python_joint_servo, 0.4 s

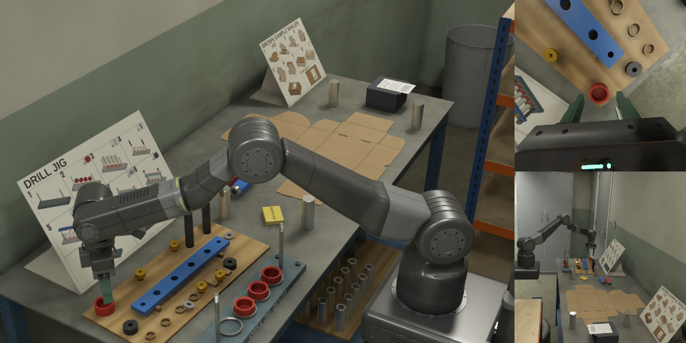R joints -34 69 38 0 73 -11, 690 342 74, -1 0 -100, -71 71 0, 60. Torso joints 490. Base. Camera -214 1256 1147, 42 -74 -53, -87 -49 0
arm.servo_j([-0.588, 1.200, 0.668, 0.000, 1.277, -0.196])
arm.gripper.move(0.060)
torso.move(0.490)
base.move(0.000, 0.000, 0.000)

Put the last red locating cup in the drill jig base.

arm.servo_j([-0.587, 1.235, 0.618, 0.000, 1.285, -0.197])
